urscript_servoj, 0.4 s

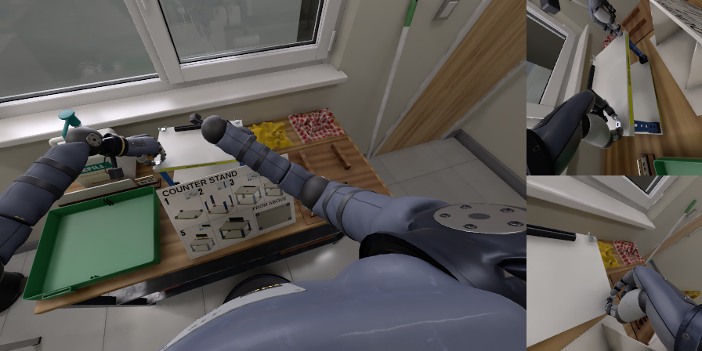R joints 38 4 -41 83 -11 -108 84, 588 -111 216, 1 1 -100, 60 -80 0, 7, tips 15 31 124, 15 62 125, 6 44 75, -10 40 66, -21 39 59. L joints 57 37 -64 72 85 -53 -56, 642 184 215, 22 7 -97, -29 96 1, 7, tips 15 -31 124, 15 -62 126, 6 -44 74, -10 -40 66, -21 -39 59. Torso joints 835. Base. Head -20 57. Camera 116 -24 773, 51 -19 -84, -34 -94 0
servoj([0.6691, 0.0692, -0.7213, 1.4436, -0.1874, -1.8890, 1.4599]) # right
rq_move(236) # right
set_thumb([0.015, 0.031, 0.124]) # right
set_index([0.015, 0.062, 0.125]) # right
set_middle([0.006, 0.044, 0.075]) # right
set_ring([-0.010, 0.040, 0.066]) # right
set_little([-0.021, 0.039, 0.059]) # right
servoj([1.0009, 0.6482, -1.1106, 1.2521, 1.4801, -0.9268, -0.9701]) # left
rq_move(236) # left
set_thumb([0.015, -0.031, 0.124]) # left
set_index([0.015, -0.062, 0.126]) # left
set_middle([0.006, -0.044, 0.074]) # left
set_ring([-0.010, -0.040, 0.066]) # left
set_little([-0.021, -0.039, 0.059]) # left
set_torso([0.835])
set_base([0.000, 0.000, 0.0000])
set_head([-0.3498, 0.9938])

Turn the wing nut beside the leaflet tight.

servoj([0.6812, -0.0110, -0.6581, 1.3593, -0.2801, -1.9627, 1.5315]) # right
rq_move(241) # right
set_thumb([0.017, 0.033, 0.123]) # right
set_index([0.015, 0.063, 0.125]) # right
set_middle([0.006, 0.044, 0.074]) # right
servoj([1.0173, 0.6188, -1.0868, 1.1713, 1.5965, -1.0173, -1.2212]) # left
rq_move(240) # left
set_thumb([0.013, -0.031, 0.125]) # left
set_index([0.015, -0.060, 0.125]) # left
set_base([0.000, 0.000, -0.0004])
set_head([-0.3487, 0.9938])
